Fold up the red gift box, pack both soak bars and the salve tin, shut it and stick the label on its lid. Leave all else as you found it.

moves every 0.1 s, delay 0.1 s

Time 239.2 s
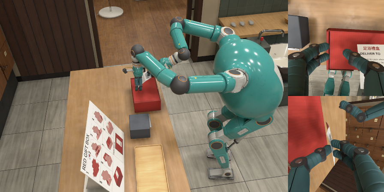C540 R495751601413550495450413497000t500484644i512498645m488500645e542713678 L476757575495600498489501599026t500522645i512479647m488479646e530715524

hold
R499507500 L501503507
R498517500 L503508520
R499524500 L504513530
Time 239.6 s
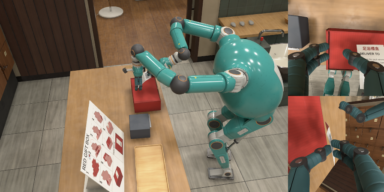C540 R495752601413550495450413497000t500484644i512498645m488500645e542714679 L477757576495600498489501599026t500522645i512479647m488479646e529715525

R502526501 L504515532
R505523501 L503516529
R507521500e498509499 L502517527
R507520500i500496498m500498500 L502519526
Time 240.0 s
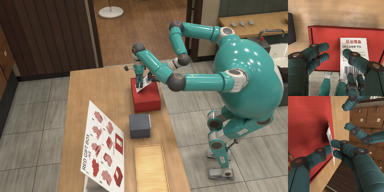C540 R495762602413550495450413497000t500484644i512498645m488500645e540721678 L478763589496600498489502599026t500522645i512479647m488479646e526718533

R506518500 L501519524
R504513501 L501519518
L501519509
L501519502
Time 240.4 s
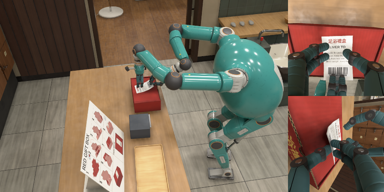C540 R498770602413550495450413497000t500484644i512498645m488500646e540724677 L478771599496600498489502599026t500522645i512479647m488479646e524721540

L501518500
R500500500 L501515500
L501512500
L501511500
